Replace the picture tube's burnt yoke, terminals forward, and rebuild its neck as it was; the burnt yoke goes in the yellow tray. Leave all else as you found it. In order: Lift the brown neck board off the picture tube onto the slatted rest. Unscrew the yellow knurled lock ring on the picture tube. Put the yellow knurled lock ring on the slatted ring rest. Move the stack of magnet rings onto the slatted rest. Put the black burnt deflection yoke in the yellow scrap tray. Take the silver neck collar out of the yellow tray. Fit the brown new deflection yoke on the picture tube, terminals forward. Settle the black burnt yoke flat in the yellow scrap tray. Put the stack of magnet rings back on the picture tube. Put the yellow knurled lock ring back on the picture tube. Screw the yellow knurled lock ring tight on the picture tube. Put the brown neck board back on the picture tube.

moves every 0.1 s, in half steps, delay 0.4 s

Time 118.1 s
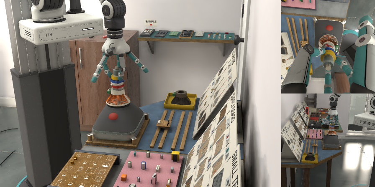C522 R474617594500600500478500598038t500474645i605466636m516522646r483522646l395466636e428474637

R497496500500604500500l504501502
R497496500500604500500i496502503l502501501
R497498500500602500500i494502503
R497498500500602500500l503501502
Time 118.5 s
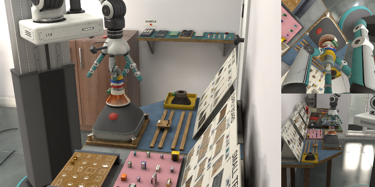C522 R473617594500600500545500589038t500474646i599468640m516522646r484523646l400467640e428474637

R497496500500604500500i498501501m490489494l504501502
R497496500499604499500i497501501
R497498500499602499500i496501502
R497498500500602500500i496501502m490489493l503501501
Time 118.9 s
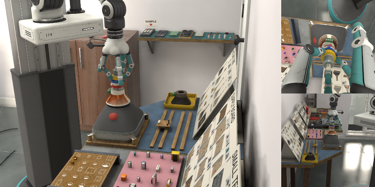C522 R473617594500600500595500531038t500474646i593470643m517522646r484522646l403468641e428474637

R497496500500602500500
R497496500500604500500l503501501
R497498500501604499500
R497498500500602497500
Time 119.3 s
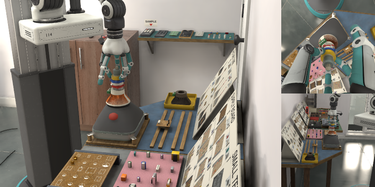C522 R473617594500600500584500445038t500474646i590471645m516522646r484522646l408470644e428474637

R497496500500602500500
R497496500500602500500
R497498500500604500500
R497496500500604500500
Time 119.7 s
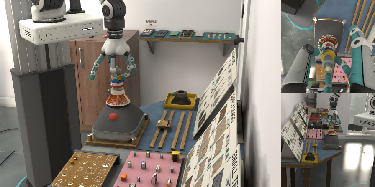C522 R473617594500600500529500404038t500473646i589471645m516521646r484522646l410471645e428474637

R497496500500602500500
R497496500500602500500
R497496500500602500500
R497496500499602501500
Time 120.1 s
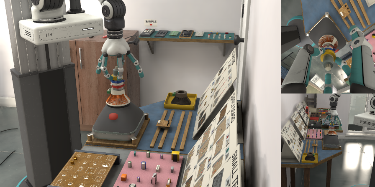C522 R473617594500600501444500417038t500473646i589471645m516522646r484522646l410471645e428474637

R497496500499604501500
R497496500500604500500t500509496m494493497r505493497
R497496500499604499500t500501499m499499499r501499499
R497496500500588500500t500499500m501500500r500501500
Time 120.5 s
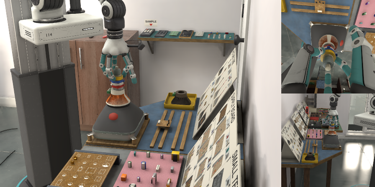C522 R474617594500600500404500472038t500473646i589471645m516522646r483522646l410471645e428474637

R497498500500548500500m501500500
R497498500500500500500t500499500m500501500r500500499
R496498501500446500500t500499500m500501500r499500500
R497498500500410500500t500496500m502503500r498502500
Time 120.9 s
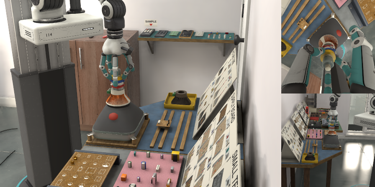C522 R474617594500600500413500549041t500472646i589471645m517523647r483524646l410471645e428474637

R497498500500398500500r498503500
R497498503500398500500i504499498m502503500r499502500l496499498
R497498503500398500500t500498500i513496492r499502500l487496492
R497498500500398500500i518494489m501502500l484495490
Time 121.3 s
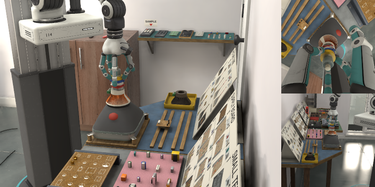C522 R473617594500600500401500515043t500470646i589471645m517524647r482524646l410471645e428474637

R497500500500398500500i517494488m501501500l485495490
R497500500501398499500i512496491l488496492
R497498500501398499500l492497494
R497498500499398499500l495498496
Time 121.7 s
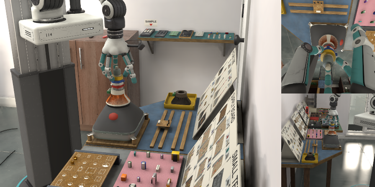C522 R474617594500600500420500440050t500467646i600468640m519527647r480527646l401468639e428474637

R496498501499396499500i503499497
R496498501500396500500l499500499
R497498500500398500500
R499498501500398500500i503499497
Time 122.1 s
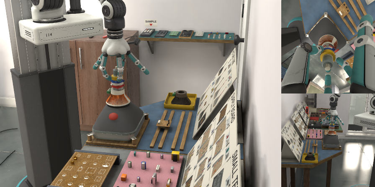C522 R474617594500600500486500401051t500467646i611464631m520527647r480527646l388463630e428474637

R499498501500398500500l498500498
R497498500500398500500
R497498500500398500500
R497498500500398500500l497499497
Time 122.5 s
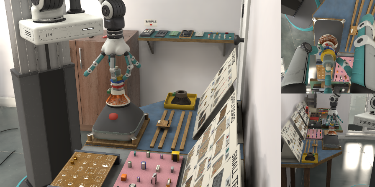C522 R473617594500600500561500420051t500467646i610464632m520527647r480527646l389464631e428474637

R497498500500398500500
R497498500499398499500
R496498501499398499500l498499498
R496498501500398500500
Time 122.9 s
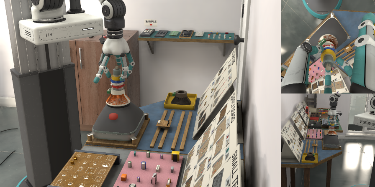C522 R474617594500600500600500497051t500467646i612464630m520527647r480527646l389464631e428474637

R499498501500398500500
R499498501500398500500l500500499
R497498500500396500500
R497498500499396499500
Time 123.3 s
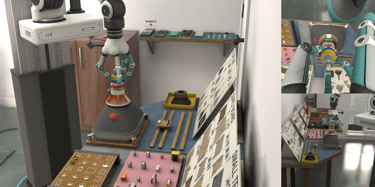C522 R473617594500600500573500569051t500467646i612464630m520527647r480527646l387463629e428474637

R497498500499398499500i501500499m499499500r501499500
R496498501500398500500t500504500m497496500r503497500
R497500500500400500500
R497500500500434500500m497496500r503496500
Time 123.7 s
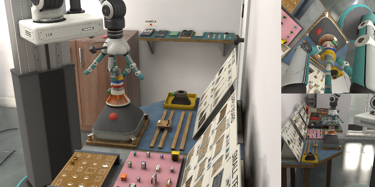C522 R474617594500600500502500600051t500467646i612464630m520527647r480527646l391465633e428474637

R497498500500476500500t500504500m497496500r502496500
Rt500501500m499499500r500499500
Rt500504498i501499499m497496498r503497498l497499497
R497498500499504499500t500510495i498500501m494492495r506492495l500499500
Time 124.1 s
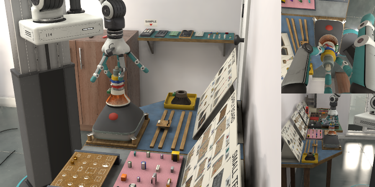C522 R474617594500600500447500585043t500470646i611464631m517524647r482524646l391465633e429474637

R497498500499536499500t500516492i496501504m491487492r510487493l502501502
R497498500500578500500t500519490i493502506m489484490r512484491l505501504
R497496500500600500500t500519490i494502505m488484490l506502504
R497496500500604500500t500520490i494502505r512484491l506502504
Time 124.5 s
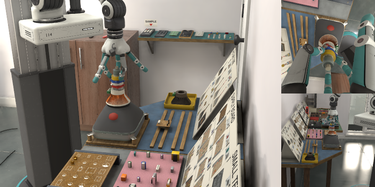C522 R473617594500600500449500586039t500473645i609464632m516522646r483523646l392465634e428474637

R497496500500604500500i495502504l504502503
R497496500500604500500i496502503l506502504
R497496500500604500500l507502504
R497496500500604500500
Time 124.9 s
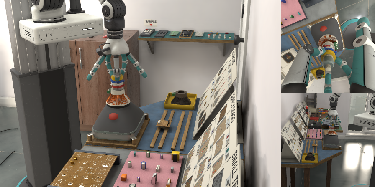C522 R473617594500600500512500599038t500474645i603466637m516522646r484522646l398467638e428474637

R497496500500606500500
R497496500500606500500i498500501m487484490l504502502
R497496500500604500500l504502502
R497496500500604500500
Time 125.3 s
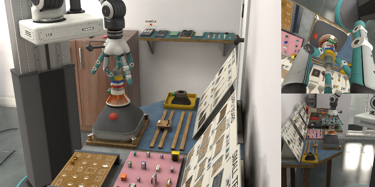C522 R473617594500600500580500561037t500474645i599468640m516522646r484522646l405469642e429474637

R497496500499604499500i498501501l503501501
R497496500499604499500
R497496500501604499500i498501501m486485490
R497496500501604499500i497501501
